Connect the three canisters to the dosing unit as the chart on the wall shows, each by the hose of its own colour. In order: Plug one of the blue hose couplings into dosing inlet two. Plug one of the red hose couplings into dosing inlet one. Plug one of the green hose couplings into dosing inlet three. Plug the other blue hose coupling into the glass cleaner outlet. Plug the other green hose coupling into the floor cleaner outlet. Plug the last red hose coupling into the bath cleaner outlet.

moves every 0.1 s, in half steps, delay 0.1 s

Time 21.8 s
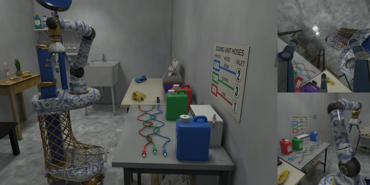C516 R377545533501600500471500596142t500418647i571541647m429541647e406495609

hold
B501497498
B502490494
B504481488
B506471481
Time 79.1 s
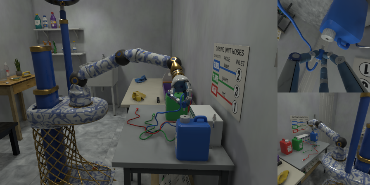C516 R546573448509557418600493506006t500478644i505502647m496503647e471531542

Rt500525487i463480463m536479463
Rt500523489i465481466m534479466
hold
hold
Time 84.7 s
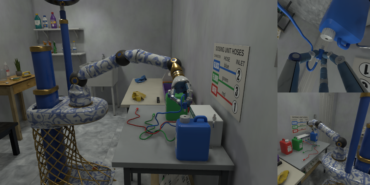C516 R547573448510556418599493507007t500477645i505501647m496503647e471532543

R501524498
R500520500
R500510500
hold
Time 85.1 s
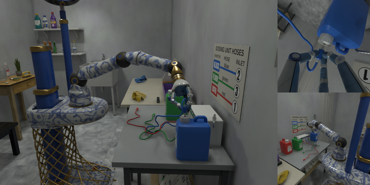C516 R547578448509557418600494507007t500477645i505501647m496503647e472534542

hold
hold
hold
hold
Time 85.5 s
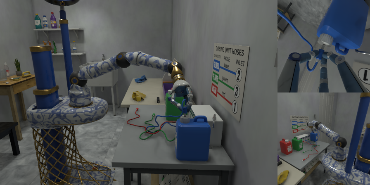C516 R547578448509557418600494507007t500477645i505501647m496503647e472535542

hold
hold
hold
hold
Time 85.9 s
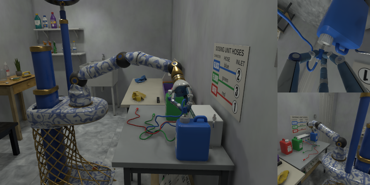C516 R547578448509557418600494507007t500477645i505501647m496503647e472534542

hold
Rm534480466
hold
hold
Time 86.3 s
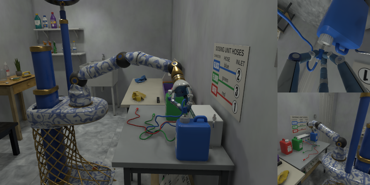C516 R547578448509557418600494507007t500477645i505501647m496503647e472534542

hold
hold
hold
hold
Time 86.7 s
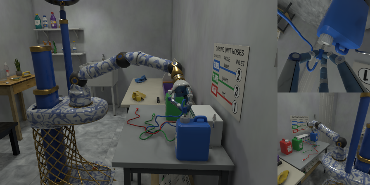C516 R547578448509557418600494507007t500477645i505501647m496503647e472534542

R500502500
R500504500502500501500
R500506500
R499510498500500500500
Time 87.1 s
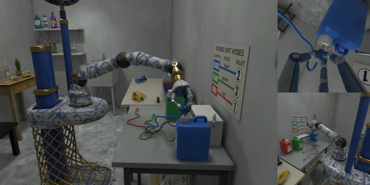C516 R547579448509558419600494506007t500477645i505501647m496503647e472535541

R500514500
R500518500
R500522500t500528485i462480460m538478460
R500526500t500531482i459478454m540477454
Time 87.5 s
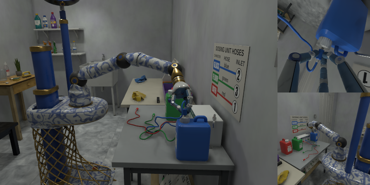C516 R547581448509557419600494507006t500477645i505501647m495502647e473536541

R499526498t500534478i458477448m543476447
R501526498i458477448
R501524498
hold
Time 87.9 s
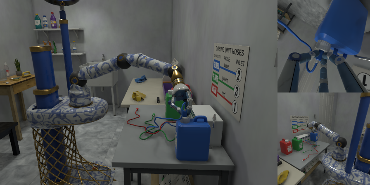C516 R547583448509557418600494507005t500478644i503501647m495503647e473536542

R501510498
R501506498
R501500498
R499496498
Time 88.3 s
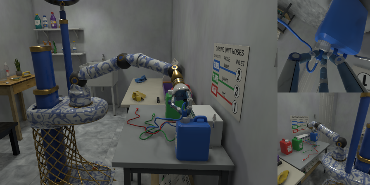C516 R547583448509557419600494507005t500478644i504501647m495503647e473536542

R499496498
hold
hold
Rt500498498i483491487m517490486
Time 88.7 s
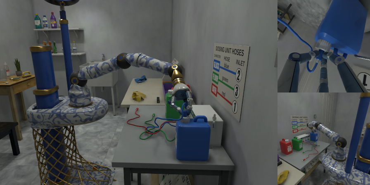C516 R547583448509558419600494506005t500478644i504501647m495503647e473536542

Rt500481499i503503499m498501499
Rt500478499i503503500
Rt500477499i502504500
Rt500497502
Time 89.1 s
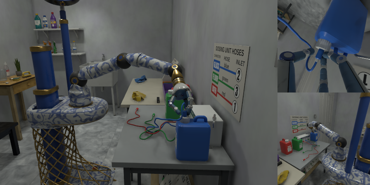C516 R547582448509558419600494506021t500460643i507503647m493504647e473536541

Rt500508503
Rt500512503
Rt500508502
hold
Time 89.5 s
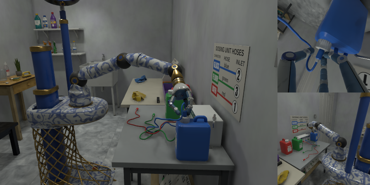C516 R547582448509558419600494506019t500464646i508504647m493504647e473536541

hold
hold
hold
R499494517502500499500
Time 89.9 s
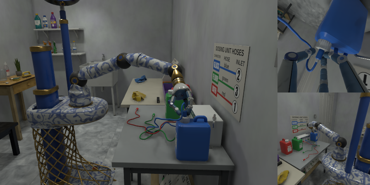C516 R547583448509558419600494506018t500466646i508504647m493504647e473536542

R497490534504500499500
R491490555513498496500
R486498568526498495500
R479508581533498493500
